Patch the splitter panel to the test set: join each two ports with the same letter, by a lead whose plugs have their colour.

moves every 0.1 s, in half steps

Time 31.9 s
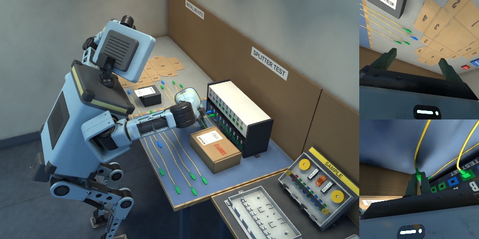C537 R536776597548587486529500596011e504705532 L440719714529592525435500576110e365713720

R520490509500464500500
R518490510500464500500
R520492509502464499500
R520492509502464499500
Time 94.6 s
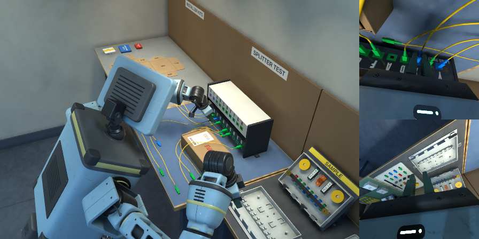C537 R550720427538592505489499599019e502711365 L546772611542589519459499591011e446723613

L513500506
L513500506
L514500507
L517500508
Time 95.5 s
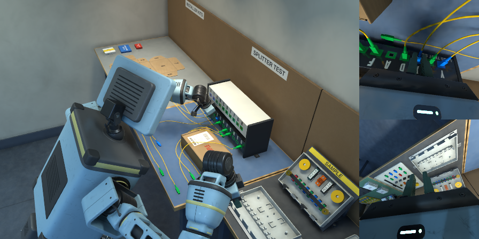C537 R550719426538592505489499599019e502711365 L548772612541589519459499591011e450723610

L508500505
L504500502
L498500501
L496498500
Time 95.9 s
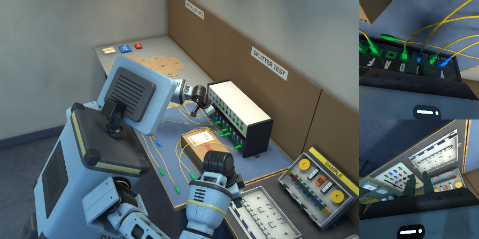C537 R550720427538592505489499599019e502711365 L548772612542589519459499591011e449723611

hold
hold
L499498498
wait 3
L497498499500500500510
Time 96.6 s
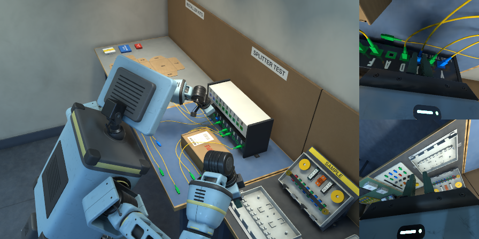C537 R550720427538592505489499599019e502711365 L548772612542588520459500591011e448723611

L497498499500500500508
hold
L500500500
L500500500
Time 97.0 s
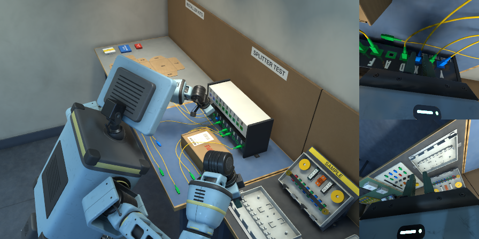C537 R550720427538592505489499599019e502711365 L548772612542588520459500591019e448723612

L493488500500498500500
L483472499500494500500
L462460500500484500500
L440460503498472501500
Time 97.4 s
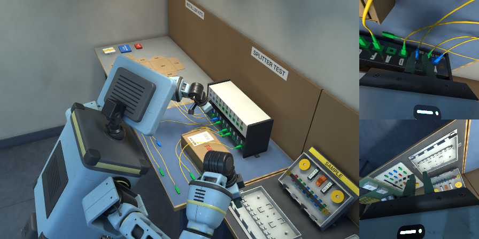C537 R550720427538592505489499599019e502711365 L542766612541588523451500587019e445721614

L425468505498464501500
L416480506500462500500
L413490508500462500500
L413498508498462501500
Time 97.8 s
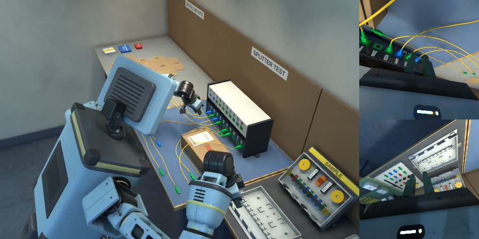C537 R550720427538592505489499599019e502711365 L524762614533588533429500570019e434718619

L413502508498462501500
L411506509499462503500
L412510511499462503500
L412512511498462501500e453500516
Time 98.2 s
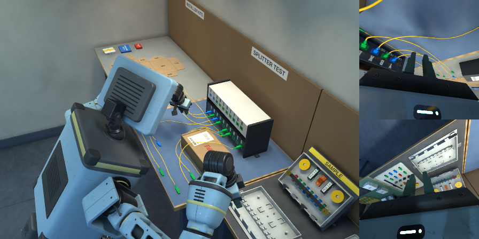C537 R550720427538592505489499599019e502711365 L505763616522589541412500548019e423718623

L414514510498462501500e452502514
L414514510498462501500e454506513
L414516510499462503500e453510511
L415516512500462500500e452510510
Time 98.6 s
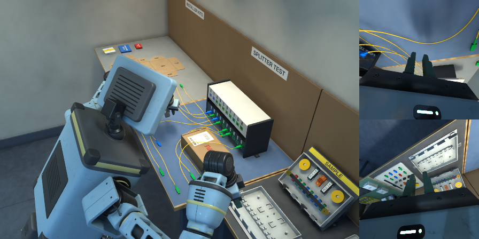C537 R550720427538592505489499599019e502711365 L488766618511589545403500524019e412719626

L414518510500462500500e446510508
L414518510498462501500e447510506
L417518511498462501500
L417520511498462501500
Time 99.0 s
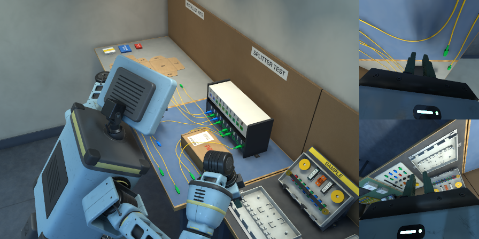C537 R550719427538592505489499599019e502711365 L468770620497589545400501492019e400722627

L417520511501464502500
L417522511501464502500
L425520510498468501500
L437516509498476501500
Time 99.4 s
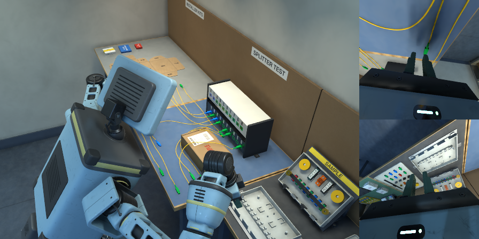C537 R550719427538592505489499599019e502711365 L452774622487589543405500470019e388725627

L457512506500488500500
L476506503500496500500
L491502501
hold
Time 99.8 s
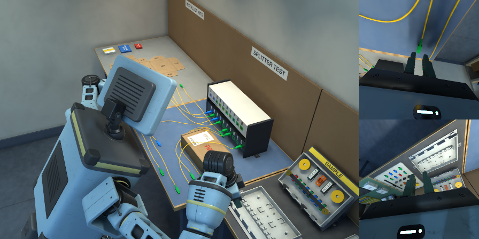C537 R550720427538592505489499599019e502711365 L446776623484589542407500464019e382726626

hold
L499512503
L499522503500498500500
L499528503
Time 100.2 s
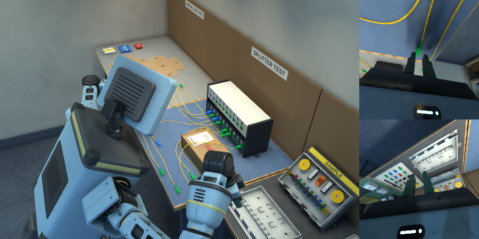C537 R550720427538592505489499599019e502711365 L446778623484589542407500464019e382726626

L501530502500498500500
L500528500
L500520500
L501512502
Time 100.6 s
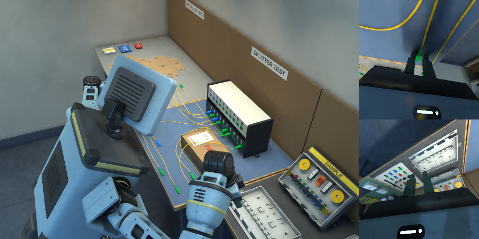C537 R550719427538592505489499599019e502711365 L446784624483589542407500463019e382727626

L500506500
hold
L500506500498500501481
hold
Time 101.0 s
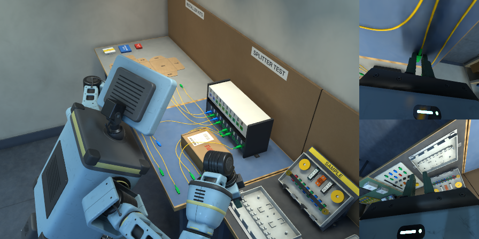C537 R550720427538592505489499599019e502711365 L446784624483589542407500463011e383727626

hold
L500506500500500500500
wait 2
L499484498
L500462493
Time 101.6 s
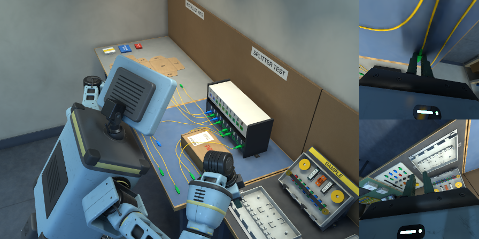C537 R550720427538592505489499599019e502711365 L446784623483589542407500463011e383727626

L510432479
Re501500502 L520416461e538474507
L531418445500504500500e556468507
Re501500502 L537430431498508501500e571454504
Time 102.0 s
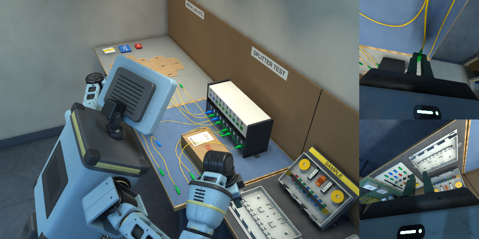C537 R550719427538592505489499599019e502711365 L449769618484589542407500463011e390723627

L542444421498518501500e580450499
L546452416500528500500e581448493
L550464411500534500500e585450488
L551470408498534501500e592446477
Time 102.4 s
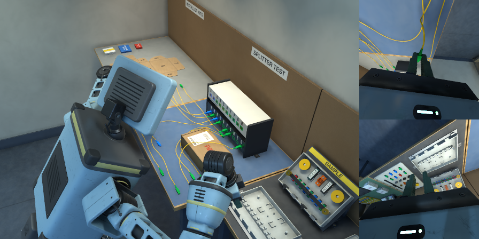C537 R550720427538592505489499599019e502711365 L460756598492589545402500482011e407711626

L554476406498534501500e591446472
L554482406499532498500e592450462
L553484404499532498500
L553488404498534501500
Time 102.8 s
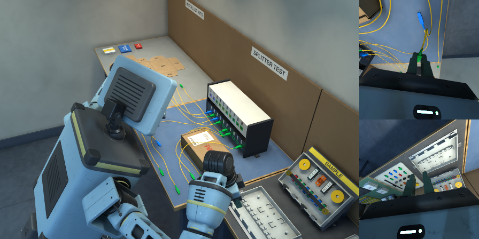C537 R550719427538592505489499599019e502711366 L470752580502589546400500504011e428701618

L554490406498534501500
L556492405497534499500e580476444
L556492405499534498500
L558494406499534498500
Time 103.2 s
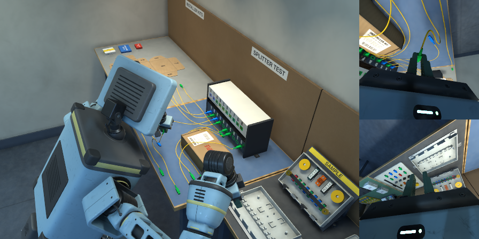C537 R550719427538592505489499599019e502711365 L481750560513589543404499529011e447695605

L563496410500534500500
L568498414500536500500e559494436
L576502423499536498500e551500439
L586504438499534498500e541506450
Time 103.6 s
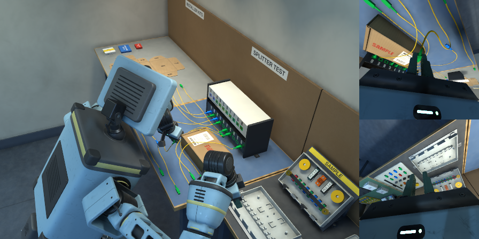C537 R550720427538592505489499599019e502711365 L498749538524589538417499556011e460695591

L598508464499534498500
L605510490499534498500
L605512519499534498500
L602510541499534498500
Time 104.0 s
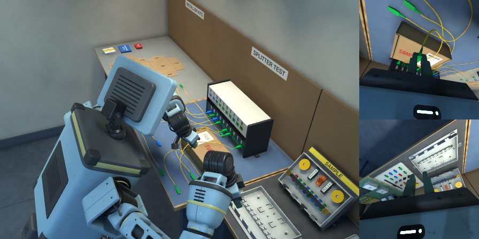C537 R550720427538592505489499599019e502711365 L519751534533590530433499575011e466699586

L597510554500534500500
L592510562502532499500
L591510565501530497500
L590508566501526497500
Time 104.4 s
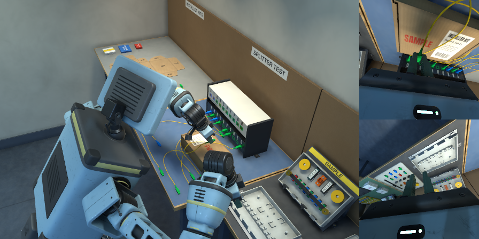C537 R550719427538592505489499599019e502711365 L540753545539590521453500588011e466706590

L590508566500516500500
L589514562500506500500
L585528555
L572546546
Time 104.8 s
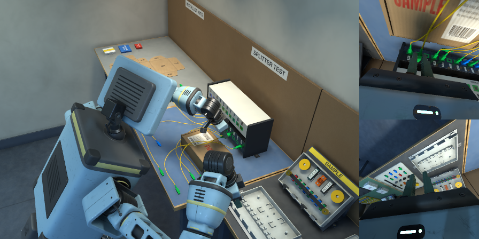C537 R550719427538592505489499599019e502711365 L559756557540590517460500592011e470711586

L545560533
L522566519
L506556510
L502542506
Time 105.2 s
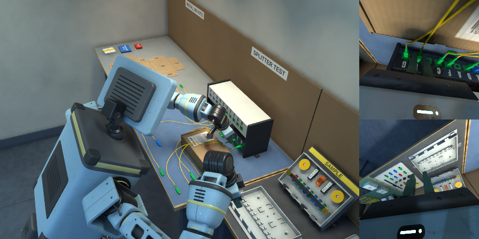C537 R550719427538592505489499599019e502711365 L565769561540590518460500592011e473719583

L499524503
hold
L498502501
hold
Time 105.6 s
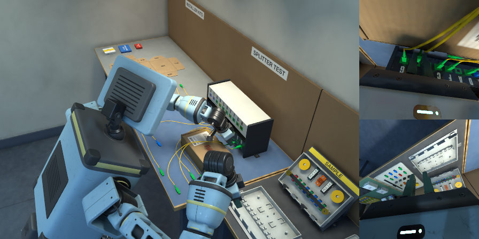C537 R550719427538592505489499599019e502711365 L565772561540590518460500592011e473720583

hold
hold
hold
L508500502501500497500
L514500503
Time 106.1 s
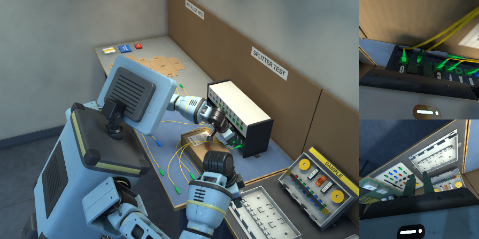C537 R550719427538592505489499599019e502711365 L566772562541589518460500592011e473721583

L514502503
L514500503
L515500505
L514500507
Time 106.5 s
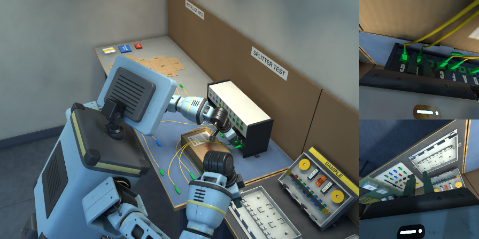C537 R550719427538592505489499599019e502711365 L569772563541589518460500592011e474721580

L513500509
L515500512
L516502514
L517502515
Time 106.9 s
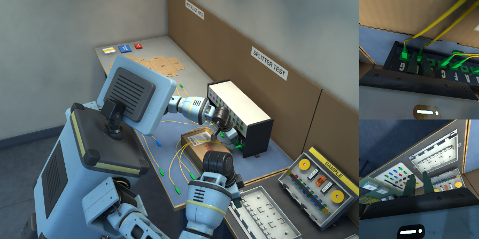C537 R550719426538592505489499599019e502711365 L571772563540590517461500592011e475722578

L513502513
hold
hold
L508500509
L504500507
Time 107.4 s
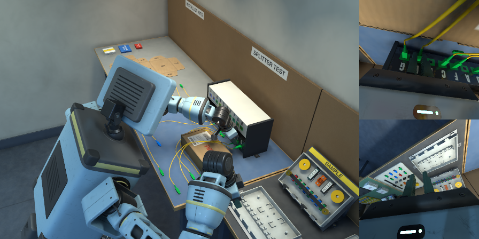C537 R550719426538592505489499599019e502711365 L571772563540590517461500592011e475722578

L501500502
L497500499
hold
hold
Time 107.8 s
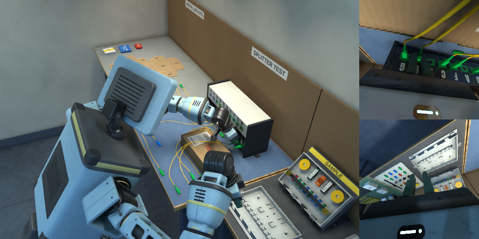C537 R550720427538592505489499599019e502711366 L571772563542589518460500592011e475722579

hold
L496498498500500500510
L496498498500500500508
hold
hold
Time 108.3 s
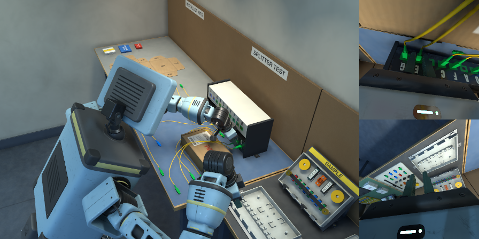C537 R550719427538592505489499599019e502711365 L570772563542589518460500592019e475721579

L498492501
L494476502
L478454507
L455438519
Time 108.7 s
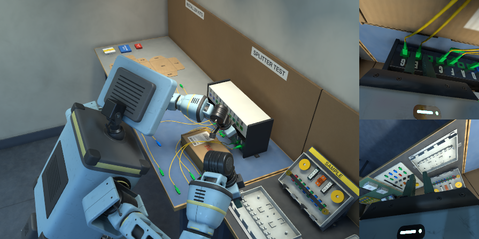C537 R550720427538592505489499599019e502711365 L568767563542589518460500592019e473719582

L433438533
L420450542
L414466548498498501500
L409478551498494501500
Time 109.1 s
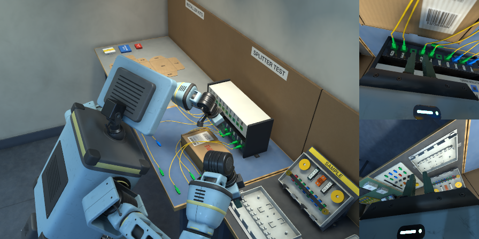C537 R550720427538592505489499599019e502711365 L552756572542589518460500592019e461712598

L406488553499484503500
L404494554501474502500
L404500554501466502500
L404504557498462501500
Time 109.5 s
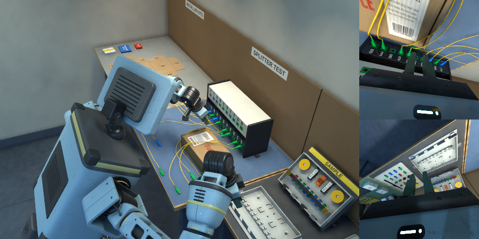C537 R550720427538592505489499599019e502711365 L531754583538589525445500583019e446710611

L404506557498462501500
L404508557501462502500
L404512557501462502500e429502534
L405514559498462501500
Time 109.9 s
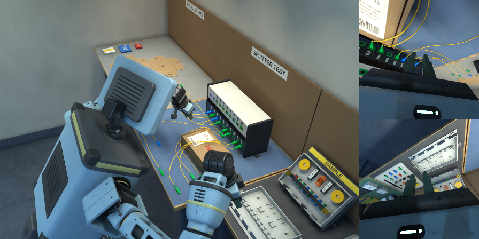C537 R550719427538592505489499599019e502711365 L511756596530589535424500565019e430711620

L405514559498464501500
L406516558501464502500
L405518556501462502500
L405518556499462503500
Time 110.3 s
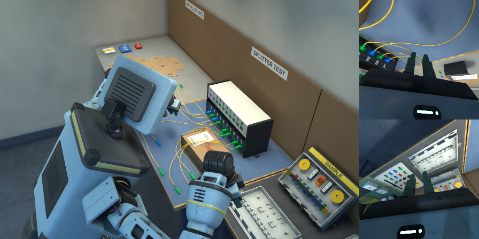C537 R550720427538592505489499599019e502711365 L493758607521589541411501545019e413715625

L406518558498464501500
L408520557500464500500
L408522557501464502500
L405522556501464502500
